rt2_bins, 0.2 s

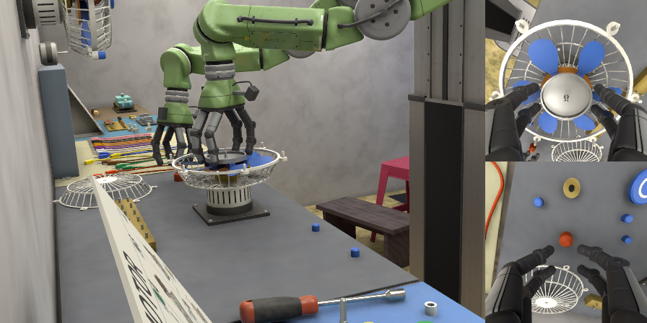R 511 -315 54, 18 11 -98, -51 86 0, 35, tips 18 -26 147, 18 25 147, -18 26 147, -18 -26 147. L 457 -1 126, 0 -1 -100, 86 51 0, 85, tips 19 51 147, 18 -50 146, -18 -50 147, -18 50 146. Base. Camera 753 1069 355, -29 -93 -22, -95 31 -7

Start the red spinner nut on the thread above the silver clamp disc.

0 128 128 128 128 128 128 185 128 128 128 128 128 128 128 128 128 128 128 128 128 128 131 128 128 128 83 128 128 128 128 129 128 128 128 128 128 128 128 128 128 128
